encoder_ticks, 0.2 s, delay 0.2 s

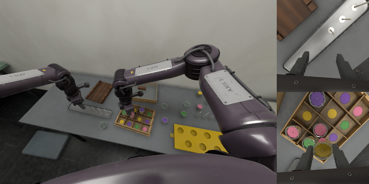R joints 93 9 -111 91 -70 2 64, 438 10 980, 0 -1 -100, -95 -31 0, 40. L joints 99 42 -126 79 -61 12 -124, 545 312 969, 0 0 -100, -95 -31 0, 58. Torso joints 856. Base. Head -9 52. Camera 132 -9 1561, 61 -10 -79, -15 -99 0
3106,2145,785,3084,1256,2074,2778,40,3176,2529,614,2948,1349,2186,636,58,856,0,0,2048,1948,2635

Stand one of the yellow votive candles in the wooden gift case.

3070,2032,788,2995,1259,2070,2807,34,3174,2527,614,2946,1350,2185,638,58,858,0,0,2048,1949,2635
